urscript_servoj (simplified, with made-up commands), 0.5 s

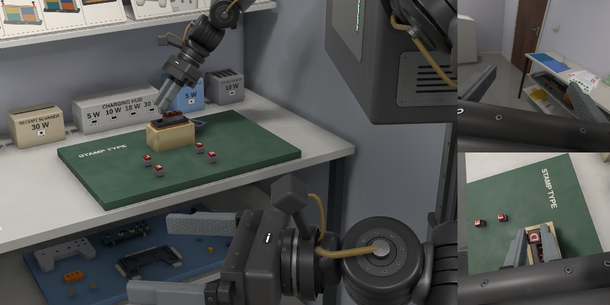R joints 53 83 -100 77 -6 22 -110, 455 -631 140, 57 29 -77, 45 -90 -1, 21. L joints -41 33 37 139 -23 -6 -128, 391 410 364, 96 -25 -7, -25 -97 1, 110. Torso joints 893. Camera 344 970 727, -3 -91 -41, -100 4 -2
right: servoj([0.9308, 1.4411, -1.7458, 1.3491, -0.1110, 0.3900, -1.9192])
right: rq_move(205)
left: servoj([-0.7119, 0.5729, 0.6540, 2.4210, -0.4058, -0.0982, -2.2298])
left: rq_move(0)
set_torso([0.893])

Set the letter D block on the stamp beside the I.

right: servoj([0.9153, 1.3907, -1.7489, 1.2711, -0.1009, 0.4290, -1.9313])
right: rq_move(217)
left: servoj([-0.7109, 0.5730, 0.6530, 2.4206, -0.4058, -0.0987, -2.2303])
